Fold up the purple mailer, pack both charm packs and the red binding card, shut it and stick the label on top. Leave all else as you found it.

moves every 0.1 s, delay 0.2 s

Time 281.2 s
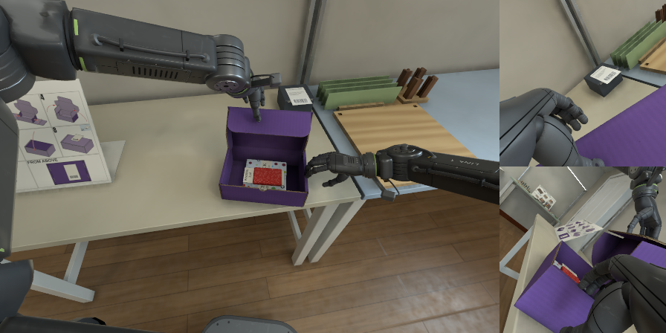C550 R543624341449585512416448518050t513509604i518570605m503573605r490570602l477572591e611561277 L503587363535594501489505401039t512485604i518434605m504433605r490433602l477431592e418528310 E505550

L496522462515501494500t500508501l500499500e480527498
Rm500491501 L497526464519500497500t500507500i500497500m500498500r500498500l500499500
L497531465523500497500t499504500
Rm500490500 L497534468526500496500i500499500m500499500
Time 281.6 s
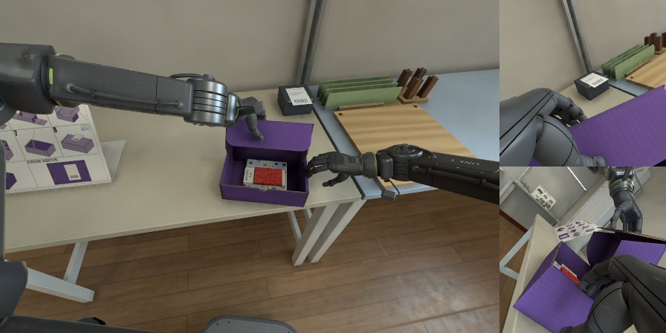C550 R544624341449585512416448518049t513509604i518569605m503571605r490570602l477572591e612561277 L503592352545589511489517402045t514490604i518432605m504432605r490431602l477430592e409538309 E505550

Ri500497501e497500504 L497534473527500496500e500554505
Rm500489500 L498530479524500496500e504546504
L499520488516500497500t499497500i500501500l500502500e504531502
Lt499491500i500504500m500502500
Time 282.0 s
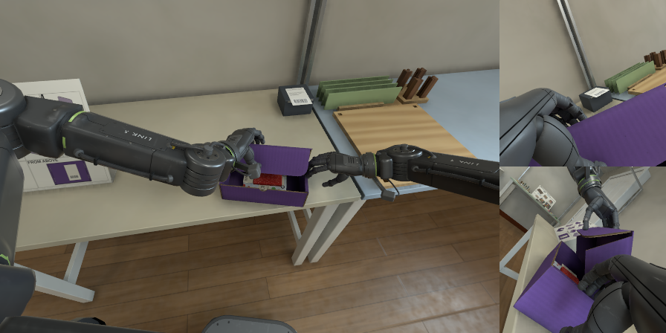C550 R544624341449585512416448518049t513509604i518569606m503571606r490570602l477572591e612561277 L502603342548580536490546412050t514494604i518431605m503431605r490430602l477430592e408554310 E505550

Rm501488499 Lt500486500i500506500m500503500l500505500
Ri501498500
Lt500491500m500503500l500501500
Ri500499499 Li500503500m500504500l500501500
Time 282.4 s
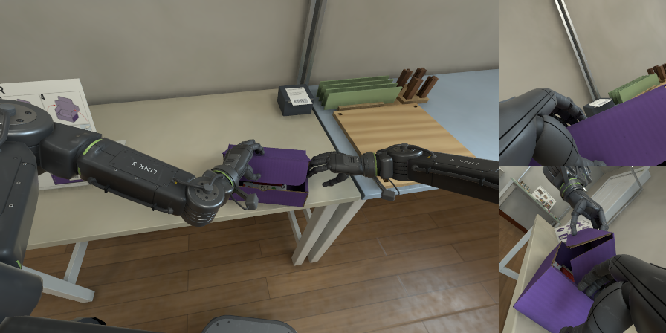C550 R544624341449585512416448518048t513509604i518568606m503571606r490570602l477572591e612561277 L502606340550575544491555417044t513489605i518434605m504431605r490430602l477432592e409558311 E505550

Ri500499499 Lt499496499
Rm500488498 L500504500504500500500t499497500i500502500m500502500
L500511497513500499500t500499500i500499500m500499500l499500500e499531496
Rm500487499 L500518495520500498500t500499500i500499500l500499500e499548492
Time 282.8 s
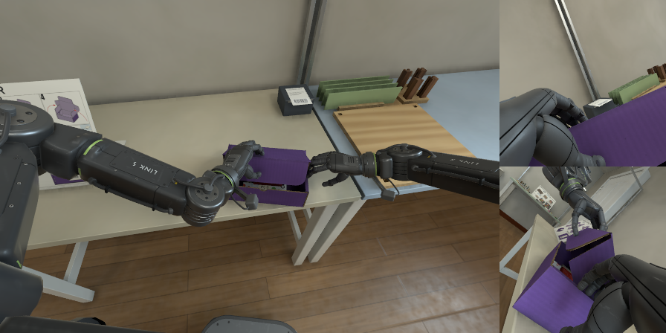C550 R543624341449585512416448518048t513509604i518568605m504571605r490570602l477572591e612561277 L502606340550574545491555417040t513487605i518436605m504433606r490430602l477433592e409559311 E505550

Ri500500501 L499520494519500498500t500499500r500501500l500499500e499548490
L499518494512500498500r500502500e499535491
L499515494505500499500t499500500m500501500e499524492
L499512495497499500500t499501500e496518492
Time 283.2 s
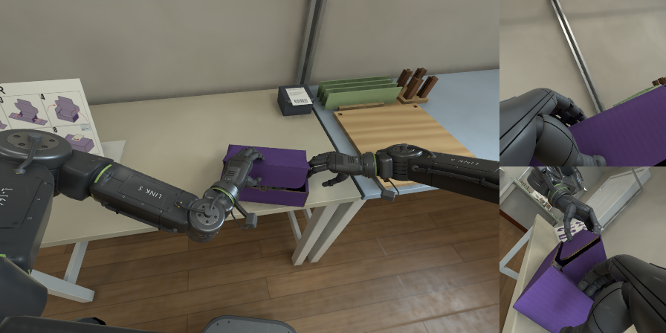C550 R544624341450585512416448518049t513509604i518569605m503571605r490570602l477572591e612561277 L502611338551564558492571430042t514487605i518434605m504432606r490431602l477432592e409573308 E505550

Rm500486499 L499509495487499502500i500499500e492511492
L499507493478500503500t500502500i500498500m500499500r500499500l500498500
Ri500500499 L499507492472501503500t500501500r500499500
L499508491469501503500t500503500i500497500m500497500r500499500l500497500
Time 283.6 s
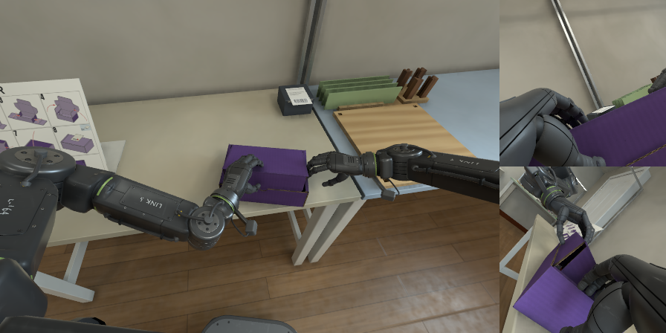C550 R543624341449585512416448518049t513509604i518569606m503571605r490570602l477572591e612560277 L502614336550570551492562422043t513488605i518434605m504432606r490430602l477432592e406577305 E505550

Rm500486498 L499509491469500503500t500502500i500498500
Rm501485498 L499509491472500503500t500504500i500496500m500497499r500501500l500496500e499480505
L499510492477500503500i500496500m500498500r500501500l500496500
L499511495484500502500m500499500
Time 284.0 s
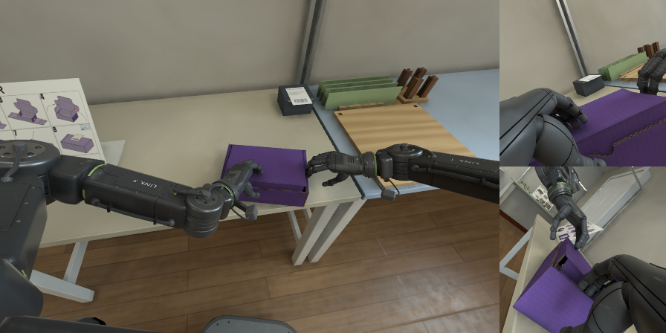C550 R543624341449585512416448518048t513509604i518569605m503570605r490570602l477572591e612560277 L502618332547585523490531405049t513491605i518431605m504428606r490427602l477428592e405571306 E505550

Ri500501501 L499511496494500501500
R500505499 L500505499496500501500
R500498499m500485499 L500492502486500502500r499502500
R503488498498500498500 L500478505472500504500t500505500i500495500m500496500r498499500l500497499e503459508
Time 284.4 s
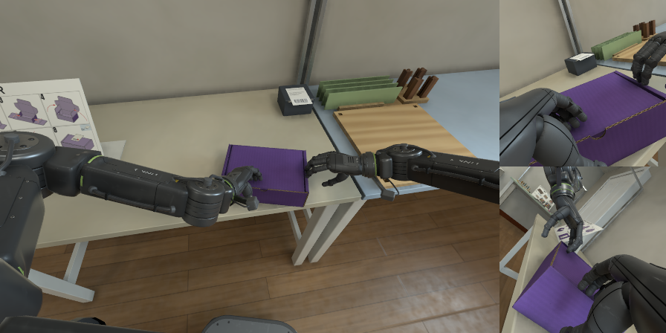C550 R543624341450586512416448518049t513509604i518570605m503570605r490570602l477572591e612561277 L501621330546588512489519402053t513493605i518428605m504427606r491425602l477425592e405569307 E505550

R511474498 L500468506463500504500t500506500m500495500r497497500l500496499
R516467497m500497499 L501461504461500504500r499496500
R512473496m500510501 L501460502462500503500l500498499
R505487497m500512501 L501464502467501503500r501499500
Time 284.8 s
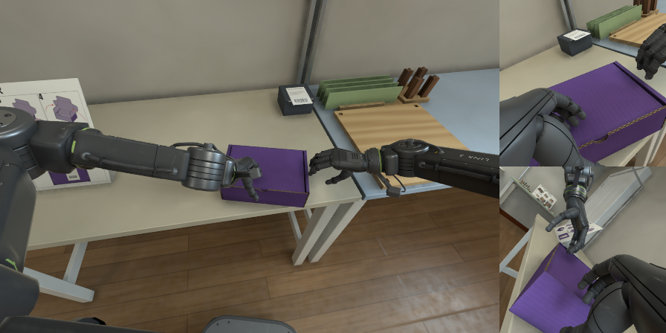C550 R547616339451587511416450519042t513509604i518570606m504558604r490570602l477572591e614556273 L501611330541587474490476404063t513498605i518423605m503423606r489422602l477421590e406555308 E505550

Rm500510501 L500477502479501502500
L500489501490501501500
L499497500
Ll499497499
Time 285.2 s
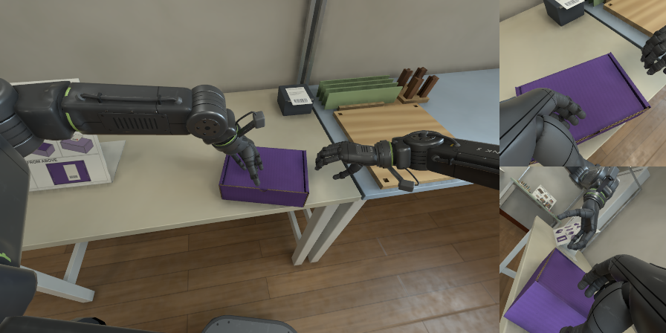C550 R548614339451587510415450519048t513509604i518570606m504569605r490570602l477572591e614554272 L501603330539579453490453412064t513499605i518423605m503422606r489422602l478424591e408548309 E505550

hold
hold
hold
R499499499
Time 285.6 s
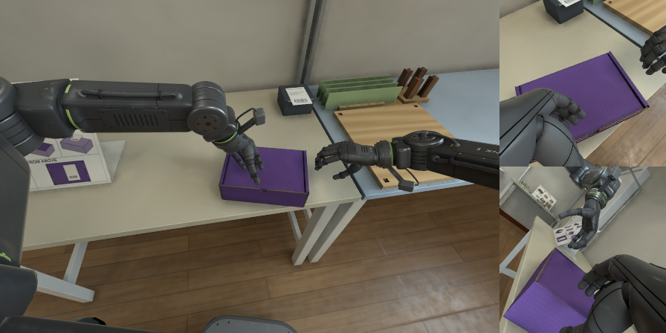C550 R548614339451587510415450519048t513509604i518570606m503569605r490570602l477572591e614554273 L501603330539579453490453412064t513499605i518423605m503422606r489422602l477421590e408548309 E505550

R499499498 L498500499
L498500499
hold
hold
hold
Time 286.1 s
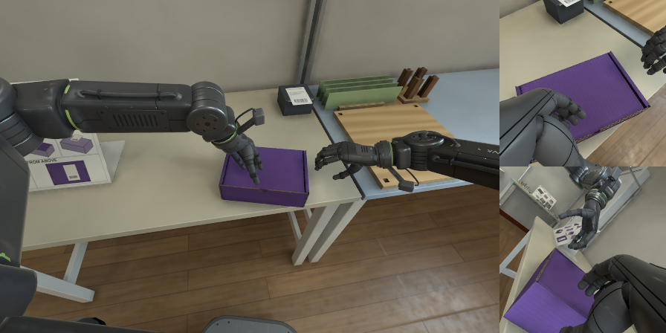C550 R548614339451587510415450519048t513509604i518570606m503569605r490570602l477572591e615554272 L501603330539579453490453412064t513499605i518423605m503422606r489422602l477421590e408549309 E505550

B505501500
B516503499
B530506499
B540508499
B545510499
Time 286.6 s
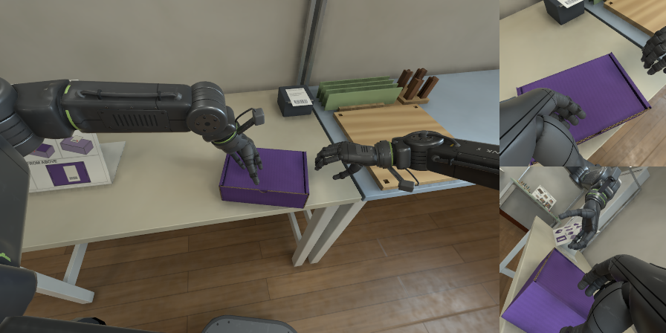C550 R548614340451587511416450519048t513509604i518570606m503569605r490570602l477572591e614554277 L501603331539580454490454412064t513499605i518423605m503422606r489422602l477421590e408549314 E505550

B545509498
B540508499
B530506499
B516504500
